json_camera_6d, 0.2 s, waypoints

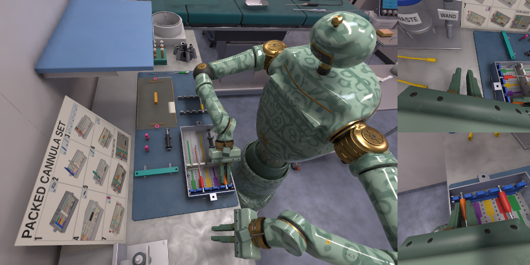R 100 178 720, 4 98 19, -98 7 -16, 12. L 51 292 540, -76 33 57, 9 -81 59, 14. Base. Camera 727, 9 -57 -82
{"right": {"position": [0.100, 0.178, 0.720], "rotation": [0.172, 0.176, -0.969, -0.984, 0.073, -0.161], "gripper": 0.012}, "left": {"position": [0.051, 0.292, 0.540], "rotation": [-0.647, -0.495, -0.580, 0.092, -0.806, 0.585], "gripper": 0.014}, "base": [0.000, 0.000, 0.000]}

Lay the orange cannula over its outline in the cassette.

{"right": {"position": [0.100, 0.182, 0.725], "rotation": [0.174, 0.180, -0.968, -0.984, 0.072, -0.163], "gripper": 0.000}, "left": {"position": [0.051, 0.291, 0.540], "rotation": [-0.647, -0.495, -0.580, 0.092, -0.806, 0.585], "gripper": 0.014}, "base": [0.000, 0.000, 0.000]}
